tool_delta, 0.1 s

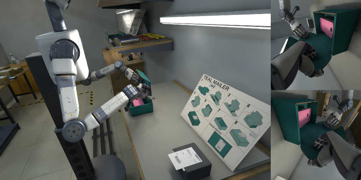R 37 478 851, 79 51 34, -40 2 91, 49, tips 15 2 124, 21 67 125, 4 66 125, -12 71 122, -28 68 109. L -17 478 1099, 86 51 0, 0 -1 100, 49, tips 15 -4 124, 21 -68 125, 4 -67 125, -12 -71 122, -28 -74 110. Base. Camera 1540, -5 45 89, 99 11 0

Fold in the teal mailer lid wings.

R501506498506500504482t500504500i500495500m500495500r500494500l500495500 L502494499494500496482t500495500i500505500m500505500r500506499l500505500 B500500500
